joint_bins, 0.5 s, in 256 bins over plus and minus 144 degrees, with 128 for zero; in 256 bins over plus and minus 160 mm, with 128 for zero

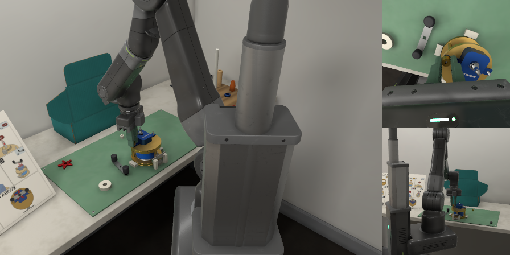R joints -55 34 105 0 41 162, 343 286 90, 0 0 -100, 95 -30 0, 16. Torso joints 419. Base. Camera -548 95 703, 85 -1 -53, 0 -100 2

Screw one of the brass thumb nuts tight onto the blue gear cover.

128 128 128 128 128 132 72 128 128 128 128
